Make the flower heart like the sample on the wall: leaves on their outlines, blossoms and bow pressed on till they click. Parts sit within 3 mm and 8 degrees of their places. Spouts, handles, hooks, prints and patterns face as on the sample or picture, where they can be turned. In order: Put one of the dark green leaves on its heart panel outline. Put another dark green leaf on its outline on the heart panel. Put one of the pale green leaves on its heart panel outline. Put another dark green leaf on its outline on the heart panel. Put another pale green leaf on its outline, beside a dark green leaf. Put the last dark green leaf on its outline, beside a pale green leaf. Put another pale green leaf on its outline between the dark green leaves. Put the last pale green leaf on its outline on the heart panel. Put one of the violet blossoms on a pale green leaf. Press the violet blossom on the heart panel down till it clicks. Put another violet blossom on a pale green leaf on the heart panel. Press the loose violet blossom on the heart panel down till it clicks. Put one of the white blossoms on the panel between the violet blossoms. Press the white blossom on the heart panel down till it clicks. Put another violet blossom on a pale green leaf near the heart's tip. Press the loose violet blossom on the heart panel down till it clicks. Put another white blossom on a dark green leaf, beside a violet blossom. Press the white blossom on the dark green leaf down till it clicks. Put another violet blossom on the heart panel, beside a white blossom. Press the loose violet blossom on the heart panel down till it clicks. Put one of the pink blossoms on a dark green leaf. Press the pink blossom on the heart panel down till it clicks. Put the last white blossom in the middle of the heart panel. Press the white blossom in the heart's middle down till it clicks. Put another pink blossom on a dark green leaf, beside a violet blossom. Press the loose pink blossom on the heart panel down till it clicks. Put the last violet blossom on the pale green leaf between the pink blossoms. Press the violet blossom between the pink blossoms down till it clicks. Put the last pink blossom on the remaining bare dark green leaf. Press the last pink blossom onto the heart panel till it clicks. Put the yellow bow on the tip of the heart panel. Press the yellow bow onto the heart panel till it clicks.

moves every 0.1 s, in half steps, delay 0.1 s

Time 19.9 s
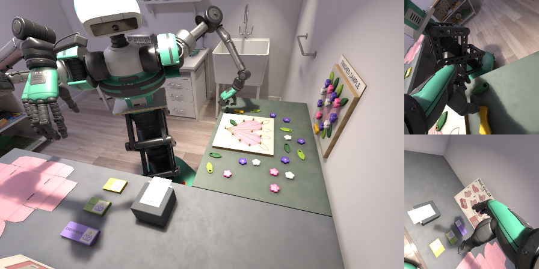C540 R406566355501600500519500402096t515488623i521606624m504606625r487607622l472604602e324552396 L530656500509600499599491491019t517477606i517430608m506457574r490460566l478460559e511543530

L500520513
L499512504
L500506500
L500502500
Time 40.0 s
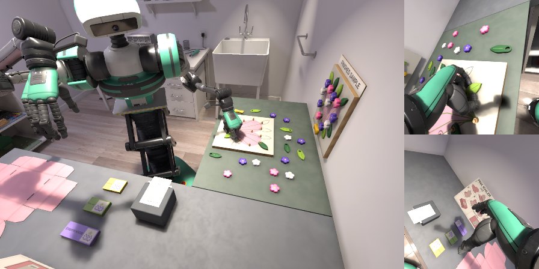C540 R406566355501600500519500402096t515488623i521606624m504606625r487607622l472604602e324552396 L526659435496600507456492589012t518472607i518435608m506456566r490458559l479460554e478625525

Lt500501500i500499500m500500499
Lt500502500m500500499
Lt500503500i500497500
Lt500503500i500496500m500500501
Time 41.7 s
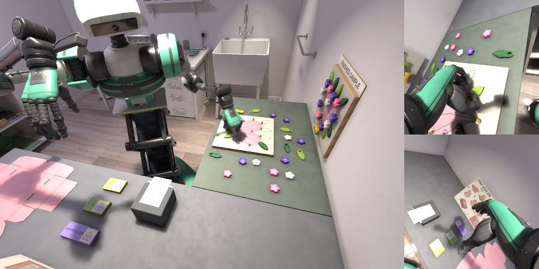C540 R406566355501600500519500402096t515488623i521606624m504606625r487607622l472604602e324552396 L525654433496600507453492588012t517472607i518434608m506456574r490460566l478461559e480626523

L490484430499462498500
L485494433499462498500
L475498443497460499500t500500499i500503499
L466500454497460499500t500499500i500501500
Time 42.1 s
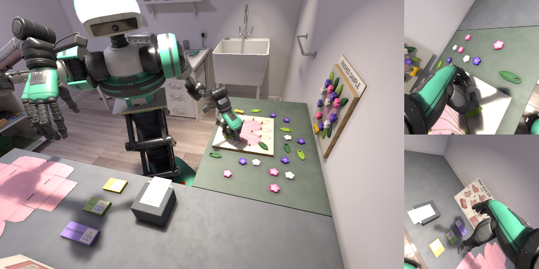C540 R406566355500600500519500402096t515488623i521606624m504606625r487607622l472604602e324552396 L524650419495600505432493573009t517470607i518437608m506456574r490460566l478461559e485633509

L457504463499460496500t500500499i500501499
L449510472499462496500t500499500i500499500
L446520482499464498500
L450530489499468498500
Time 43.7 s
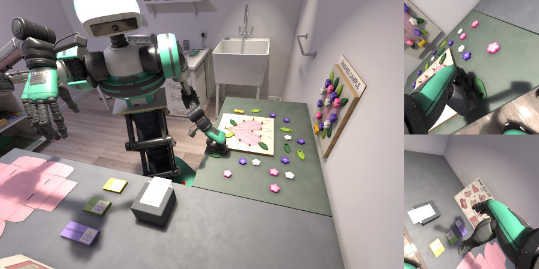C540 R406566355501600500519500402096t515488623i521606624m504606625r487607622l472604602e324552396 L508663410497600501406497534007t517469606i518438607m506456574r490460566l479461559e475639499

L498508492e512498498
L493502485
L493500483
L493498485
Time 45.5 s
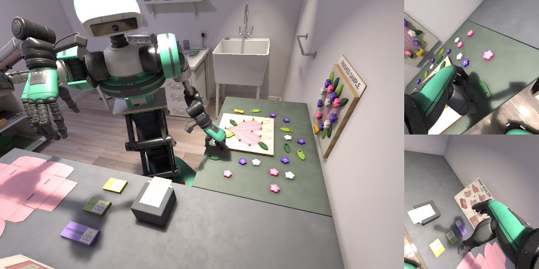C540 R406566355501600500519500402096t515488623i521606624m504606625r487607622l472604602e324552396 L506655406497600502411496546018t517476606i517430608m506456574r490460566l479461559e480639495

L497482497500538500500
L497492499500538500500
L499496498499538503500e527484525
L499500498499538503500
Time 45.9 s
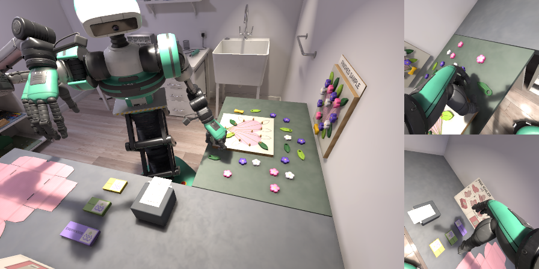C540 R406566355501600500519500402096t515488623i521606624m504606625r487607622l472604602e324552396 L506651406497600504425495566019t516477606i517430608m506456574r490460566l479461559e485637498

L499500496501538502500
L497500497501538502500
L497498497500538500500
L497498499500538500500
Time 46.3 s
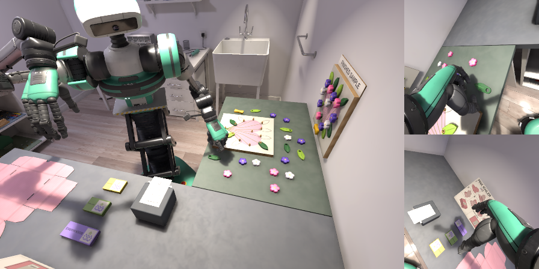C540 R406566355501600500519500402096t515488623i521606624m504606625r487607622l472604602e324552396 L505651405497600505449494586019t516477606i517430608m506456574r490460566l479461559e490634502

L499500498500538500500
L497500499501538502500
L497498497501538502500
L497498497501538502500
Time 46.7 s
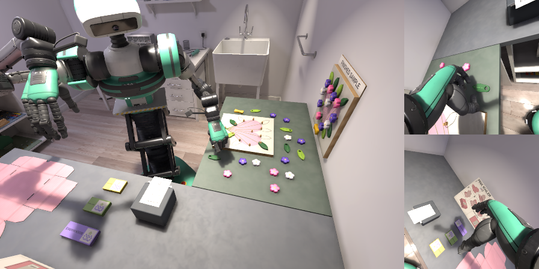C540 R406566355501600500519500402096t515488623i521606624m504606625r487607622l472604602e324552396 L505651405499600507475493597019t516477606i517430608m506456574r490460566l479461559e495631504

L499500496500538500500
L497500499500538500500
L497500499500538500500
L497504497500538500500
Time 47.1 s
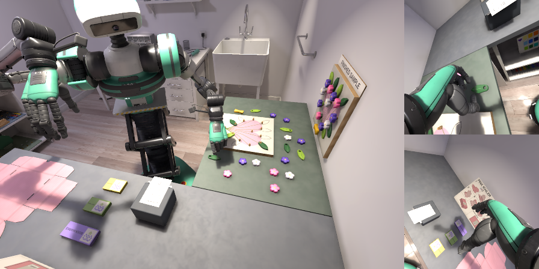C540 R406566355501600500519500402096t515488623i521606624m504606625r487607622l472604602e324552396 L504651404501600508503492600019t516477606i517430608m506456574r490460566l479461559e501628504

L497510497501538502500
L497522497501534502500
L497532499502530499500
L497532499500522500500
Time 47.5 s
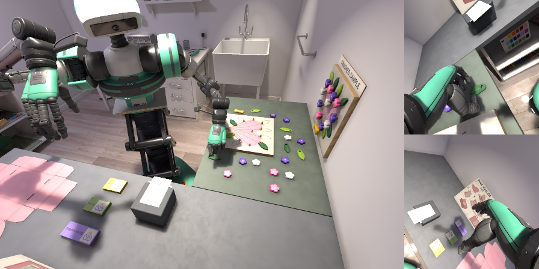C540 R406566355501600500519500402096t515488623i521606624m504606625r487607622l472604602e324552396 L504654404502600508526492596019t516477606i517430608m506456574r490460566l479461559e505625503

L497528499500512500500
L500520500500506500500
L500512500
L500506500
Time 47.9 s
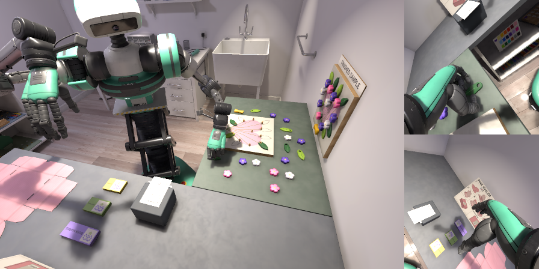C540 R406566355501600500519500402096t515488623i521606624m504606625r487607622l472604602e324552396 L503660404503600508536491593019t516477606i517430608m506456574r490460566l479461559e506624503

hold
hold
hold
L501504496500494500500
L501508489500492500500
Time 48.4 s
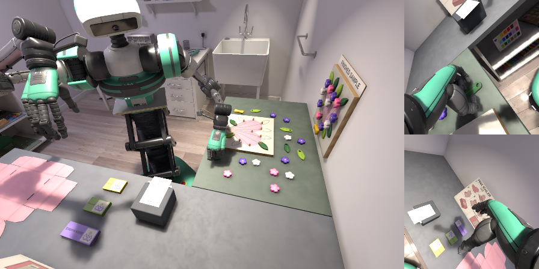C540 R406566355501600500519500402096t515488623i521606624m504606625r487607622l472604602e324552396 L503661404503600508536491593019t516477606i517430608m506456574r490460566l479461559e506624503

L499512492500494500500
L499514496t501498500i500503500
L500516500t501495500i501505500
L500514500
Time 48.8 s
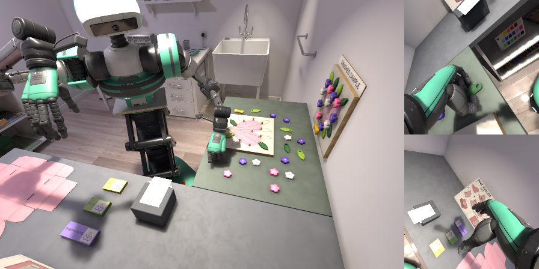C540 R406566355501600500519500402096t515488623i521606624m504606625r487607622l472604602e324552396 L503663402503600508533491594018t517476606i517430608m506456574r490460566l479461559e505625502

L501510502i500505500
Lt500498500i500505500
L500500500t500503500i500501500
Lt500500499i501502499m500500499r500500499l500500499
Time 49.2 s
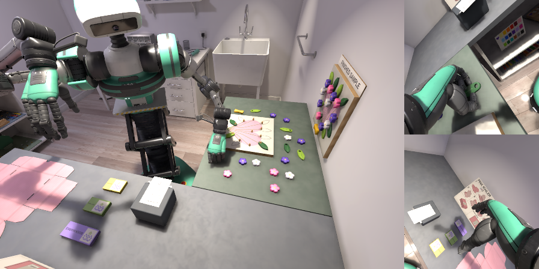C540 R406566355501600500519500402096t515488623i521606624m504606625r487607622l472604602e324552396 L504665402503600508533491594012t517473606i517435608m506456574r490460566l479461559e504626502

Lt500497498i501504497m500500497r500500497l501500497
Lt500495498i501505497
Lm500500497r500500497
Lt500495498i501507497m500500497r500500497l501500498
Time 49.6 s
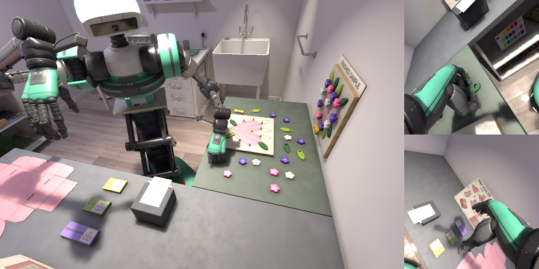C540 R406566355501600500519500402096t515488623i521606624m504606625r487607622l472604602e324552396 L504665402503600508533491594012t518472606i518435607m506456571r490460563l479461557e504626502

L501498502m500500497l500500498
L506490504m500500497r500500497l500500498
L516482510m500500497r500500497l500500498
L541470523
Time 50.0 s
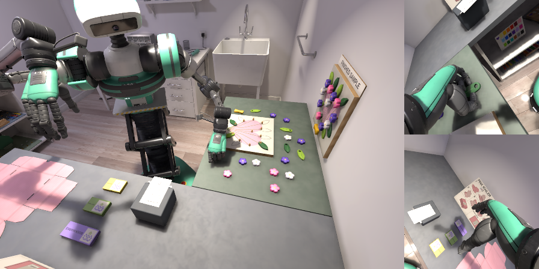C540 R406566355501600500519500402096t515488623i521606624m504606625r487607622l472604602e324552396 L504664403503600508533491594011t518472607i518435607m506456568r490460560l479461555e505625503

L564460536m500500497r500499497l500499498
L580452546500498500500
L588448552
L590448553i501507498m500499498r499499499l500499499
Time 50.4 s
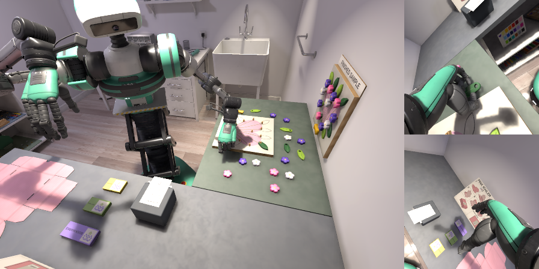C540 R406566355501600500519500402096t515488623i521606624m504606625r487607622l472604602e324552396 L518655410503600508532492594011t518472607i518435607m506456565r491459557l479460552e507622507

L590454551
L590472551
L590490551r500498499l500499499
L589500554
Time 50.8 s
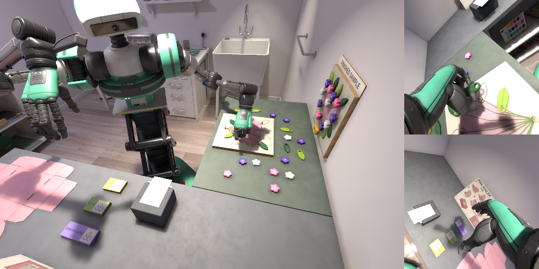C540 R406566355501600500519500402096t515488623i521606624m504606625r487607622l472604602e324552396 L534648420503600508532492594012t518472606i518435608m506455563r490458557l478459552e509618511

L588500552
L588500552
L588500552
L587500550500498500500
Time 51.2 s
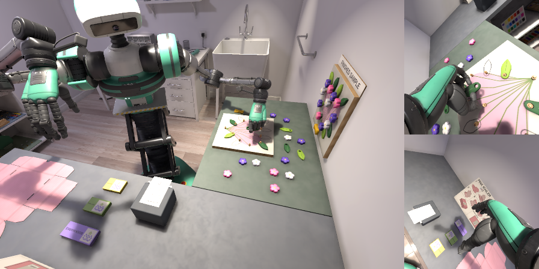C540 R406566355501600500519500402096t515488623i521606624m504606625r487607622l472604602e324552396 L553648431503600508532491594012t518472606i518435608m506455563r490457556l478458551e511615512

L582502547
L567512539
L550522530
L528526516
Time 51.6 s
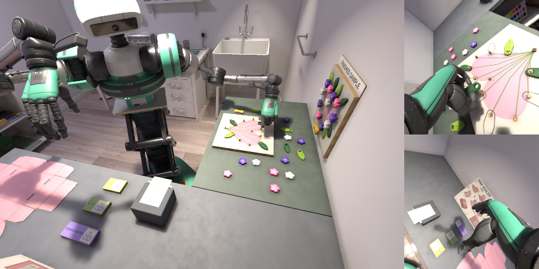C540 R406566355501600500519500402096t515488623i521606624m504606625r487607622l472604602e324552396 L571649442502600508531492595012t518472606i518435608m506455563r490457556l478458551e515612510

L513524506
L503518501
L500512500499500498500
L498506501
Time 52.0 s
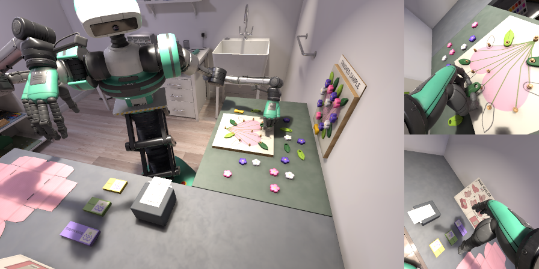C540 R406566355501600500519500402096t515488623i521606624m504606625r487607622l472604602e324552396 L573654443502600509532491594012t518472606i518435608m506455563r490457556l478458551e516611509

L498504501
hold
hold
hold
L500500500500504500500
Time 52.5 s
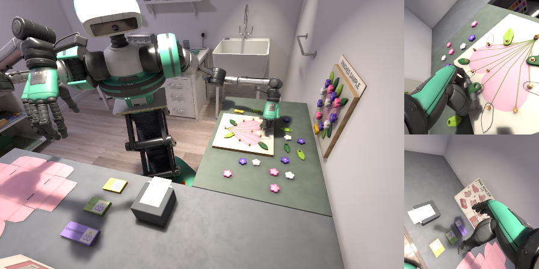C540 R406566355501600500519500402096t515488623i521606624m504606625r487607622l472604602e324552396 L573655443503600508531491595012t518472606i518435608m506455563r490457556l478458551e515612509

L497504499500508500500
L497512499
L500518500t499495498i501508496
L500514500
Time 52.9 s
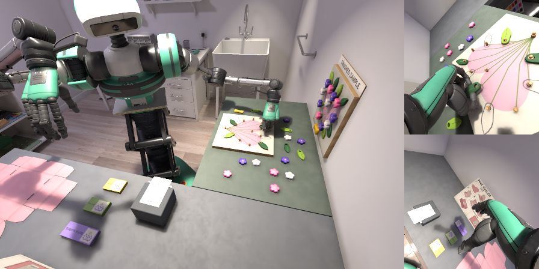C540 R406566355501600500519500402096t515488623i521606624m504606625r487607622l472604602e324552396 L573656443503600508535491593012t518472606i518435608m506455563r490457556l478458551e516612508

hold
L500502500
L501502502
L499502503
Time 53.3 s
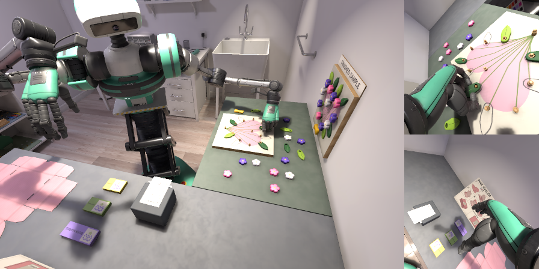C540 R406566355501600500519500402096t515488623i521606624m504606625r487607622l472604602e324552396 L573658443503600508535491593012t517472607i517436608m506455563r490457556l478458551e516612508

L498502501
L498504501
L500504500
L502504499
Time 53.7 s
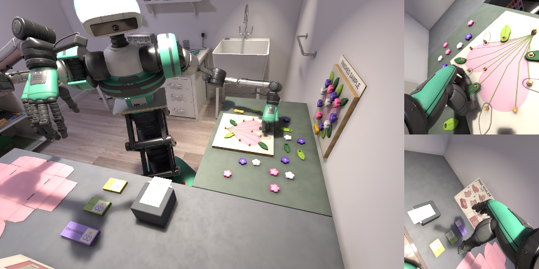C540 R406566355501600500519500402096t515488623i521606624m504606625r487607622l472604602e324552396 L573659443503600508535491593012t517472607i518436608m506455563r490457556l478458551e515613508

L502506499
hold
hold
hold
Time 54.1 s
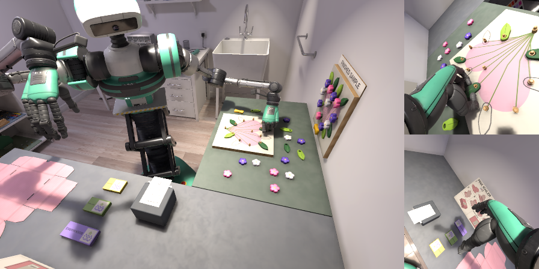C540 R406566355501600500519500402096t515488623i521606624m504606625r487607622l472604602e324552396 L573660443503600508535491593012t517472607i518436608m506455563r490457556l478458551e515613508

L498500501t500497499i501504499
L498502501t499500500i500501500
Lt500501500i500499500
Lt500502500i500498500
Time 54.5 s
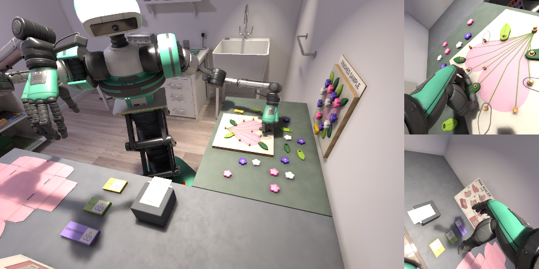C540 R406566355501600500519500402096t515488623i521606624m504606625r487607622l472604602e324552396 L573660443503600508535491593012t517472607i518436608m506455563r490457556l478458551e515613508

Lt500503500i500497500
L500498500t500503500i500496500m500500501r500501501l500500501
L500490500i499497500m500501505r500502504l500502504
L501480502i499497500m500502507r500501503l500501503
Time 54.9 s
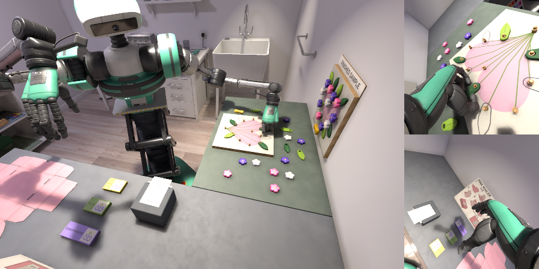C540 R406566355500600500519500402096t515488623i521606624m504606625r487607622l472604602e324552396 L573660443503600508535491593017t517475607i518432608m506455563r490457556l478458551e515613508

L501470510t500501500m500502508r500502506l500501504
L500460525500496500500m500500506r500500504
L500458552500492500500t500501499m500499504r500500504l501502504
L499462576500488500500r500500503
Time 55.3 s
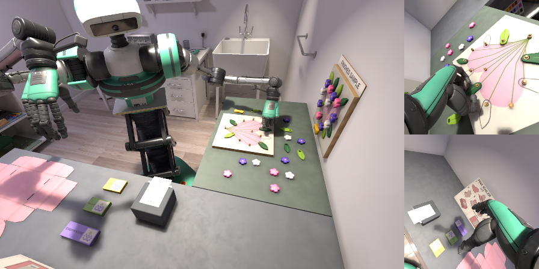C540 R406566355500600500519500402096t515488623i521606624m504606625r487607622l472604602e324552396 L573653447503600508533491594018t517476607i517430608m506457572r490459562l478460556e515612510

L500476590500484500500l501501503
L499488595501484502500m500500501r500500502
L501498594501484502500r500500502
L501502594503484501500
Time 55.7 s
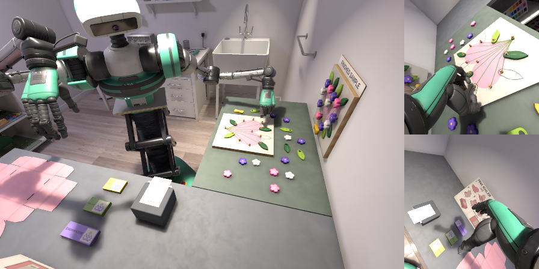C540 R406566355501600500519500402096t515488623i521606624m504606625r487607622l472604602e324552396 L573649465502600508523492597019t517477606i517430608m506456574r490459565l479461559e508613518

L499514595502484499500r500501501
L499526595502484499500
L498536587500486500500
L499540576501488502500
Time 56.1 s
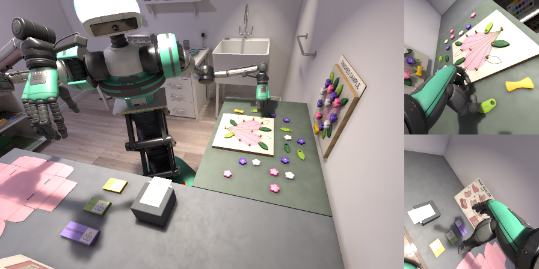C540 R406566355501600500519500402096t515488623i521606624m504606625r487607622l472604602e324552396 L573652485501600509511491599019t517477606i517430608m506456574r490460566l479461559e500614525

L500536552501492502500
L501528529502494499500
L500520513
L499514503
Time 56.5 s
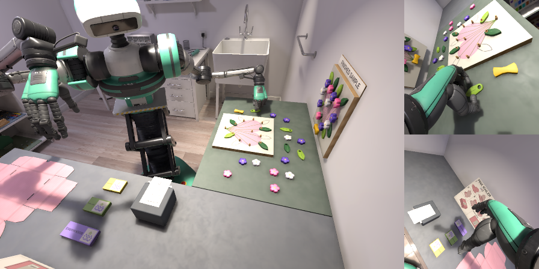C540 R406566355501600500519500402096t515488623i521606624m504606625r487607622l472604602e324552396 L573659494500600509506491599019t517477606i517430608m506456574r490460566l479461559e496615527

hold
L500502500
hold
L500500500
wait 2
L505504496500504500500
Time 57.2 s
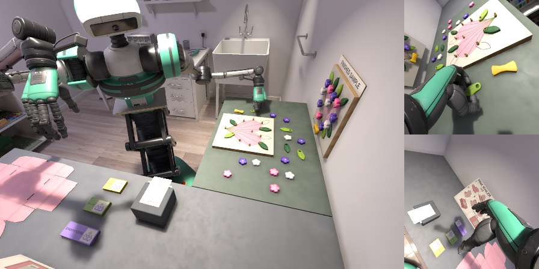C540 R406566355501600500519500402096t515488623i521606624m504606625r487607622l472604602e324552396 L572661495501600509506491599019t517477606i517430608m506456574r490460566l479461559e495616527

L508508493
L506510494500504500500
L501510497t500498500i500503499
L499512498t501495500i501506499
